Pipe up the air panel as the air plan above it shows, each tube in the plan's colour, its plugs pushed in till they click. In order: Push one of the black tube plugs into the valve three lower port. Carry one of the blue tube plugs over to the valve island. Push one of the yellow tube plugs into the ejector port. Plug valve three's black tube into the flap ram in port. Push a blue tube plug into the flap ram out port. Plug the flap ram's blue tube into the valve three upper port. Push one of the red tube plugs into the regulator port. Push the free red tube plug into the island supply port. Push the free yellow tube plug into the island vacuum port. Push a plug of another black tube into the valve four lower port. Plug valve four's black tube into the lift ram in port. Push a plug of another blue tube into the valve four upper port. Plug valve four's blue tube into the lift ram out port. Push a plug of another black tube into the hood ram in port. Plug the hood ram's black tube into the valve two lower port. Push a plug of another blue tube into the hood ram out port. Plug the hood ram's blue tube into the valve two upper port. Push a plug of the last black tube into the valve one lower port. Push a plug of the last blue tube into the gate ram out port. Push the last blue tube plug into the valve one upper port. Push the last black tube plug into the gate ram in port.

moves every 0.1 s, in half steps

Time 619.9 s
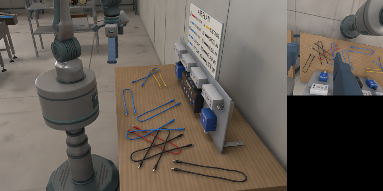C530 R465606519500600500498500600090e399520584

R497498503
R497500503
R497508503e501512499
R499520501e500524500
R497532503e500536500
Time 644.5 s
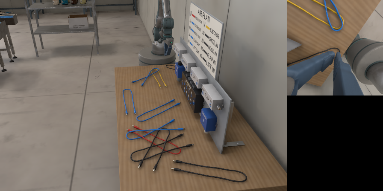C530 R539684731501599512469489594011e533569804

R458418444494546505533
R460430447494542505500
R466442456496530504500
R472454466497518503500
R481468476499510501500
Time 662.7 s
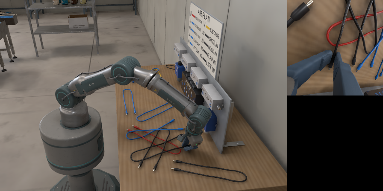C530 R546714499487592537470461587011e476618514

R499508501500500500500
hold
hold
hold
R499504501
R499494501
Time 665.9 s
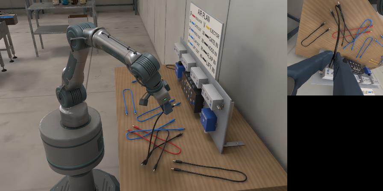C530 R520642474535587534456484588009e431580520

R489400497501496472500
R492398500501496472500
R496398501501496472500
R496398504501496472500
R494398503501496475500
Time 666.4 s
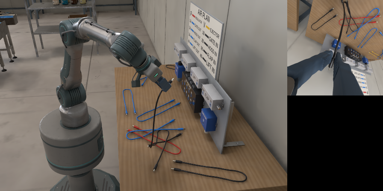C530 R518615473555575537450495586009e423576523

R494400503501496480500
R494404503502496485500
R494418503
R493432504502498496500
R494450503
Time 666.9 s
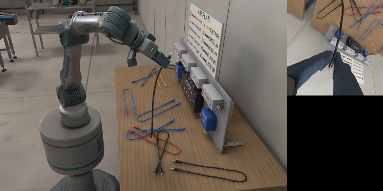C530 R517591473563568539447500585009e423577520

R496466501
R497482503
hold
hold
hold
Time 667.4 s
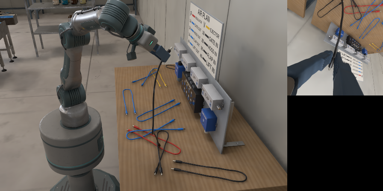C530 R516587473563567539447500585009e424578519

hold
hold
hold
hold
hold
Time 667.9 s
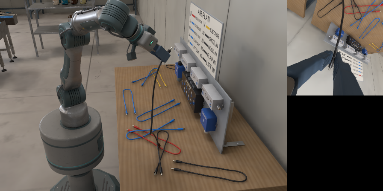C530 R517587473563567539447500585009e424578519

hold
hold
hold
hold
R494478514
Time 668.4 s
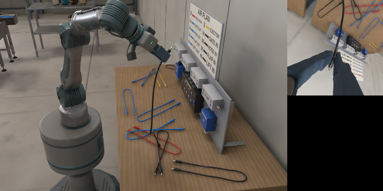C530 R517587473563567539447500585009e424578519

R491456529
R487442557497502500500
R483442580
R478460601497506503500
R477482609497508506500
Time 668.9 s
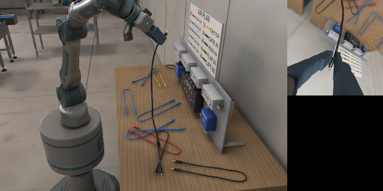C530 R513576489563568537449501586009e418573531

R475496616495510507500
R474504615494510511500
R474506615494512514500
R474504615494512514500
R474506615494512514500
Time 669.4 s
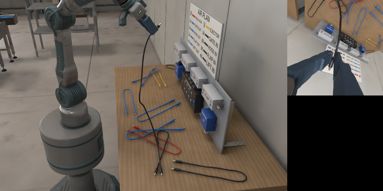C530 R507577520559576526459501591009e399568554

R476508613494512514500
R480516612495512512500
R483526612496510514500
R489540610496508514500
R496552603496506514500
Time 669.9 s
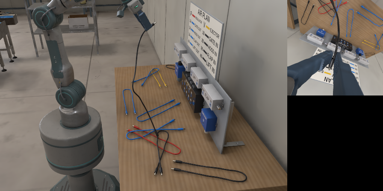C530 R502584550551585514470503595009e385569557

R504568594498504515500
R510580583498504515500
R519592569498504515500
R523598555498502515500
R529604541498502515500
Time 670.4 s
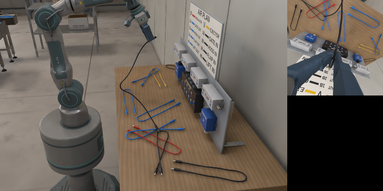C530 R506606571540591508474503596009e389568553

R531608531498504515500
R533608522496506514500
R534608517496506514500
R535608515496506514500
R535608515496506514500
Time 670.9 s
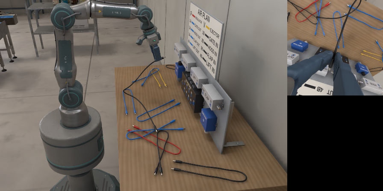C530 R516636577526596503478503598009e406568556

R535608515496508514500
R535608515496508514500
R535606515498506513500
R535606515498504510500
R536606513498504507500
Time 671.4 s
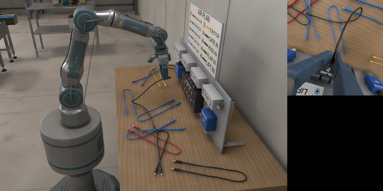C530 R526666582514599498484504599009e429573562

R539604513500504506500
R543598509
R545592505
R544574504500500500500
R541554504
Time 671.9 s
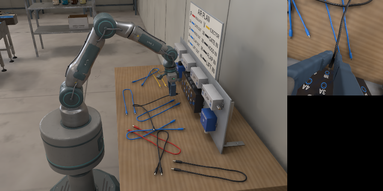C530 R538693584510599497486504599009e450583567

R534534502
R523522498
R513510499
hold
hold
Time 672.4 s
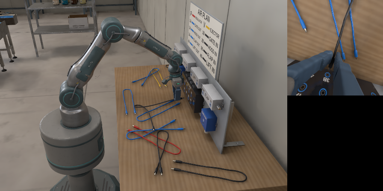C530 R544699585510599497486504599009e456587568

R499496499
hold
hold
hold
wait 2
R499496496
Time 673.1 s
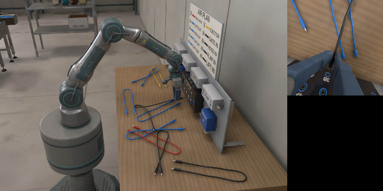C530 R544699585510599497486504599009e456587568

hold
R499498499
hold
hold
R500496500
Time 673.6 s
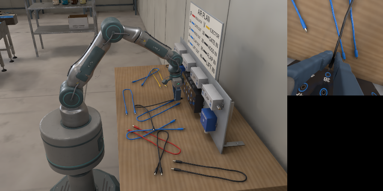C530 R544699585510599497486504599009e457587568

R503496500
R506496500
R508496500
R508494500501500501500
R508494500500500503500
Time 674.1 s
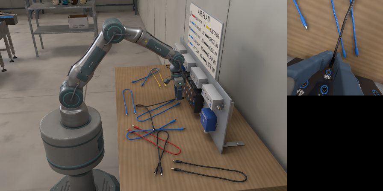C530 R546698585509600498486504599009e458588568

R508496500
R508496500
R506496500500500500500
R503498500
R503500500
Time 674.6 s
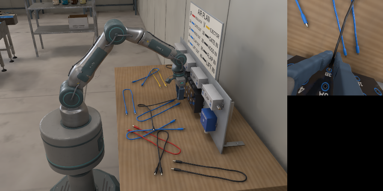C530 R548698585508600497486504599009e460590568

R503500500
R501502499
R501502499
R503500500
R501500501
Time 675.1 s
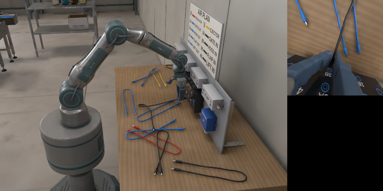C530 R549699586508600497486504599009e461591569

R500500500
R501500499
R501500499
R503500500
R501500501
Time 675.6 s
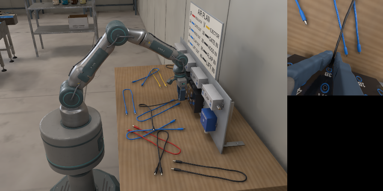C530 R550700586508600497486504599009e462592569

R499498499
hold
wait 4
R500496500
R503494500
R507494502
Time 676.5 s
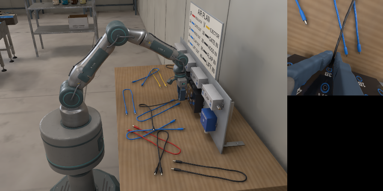C530 R550700586508600497486504599009e462592569

R508494500
R508494500
R508496500
R508496500
hold
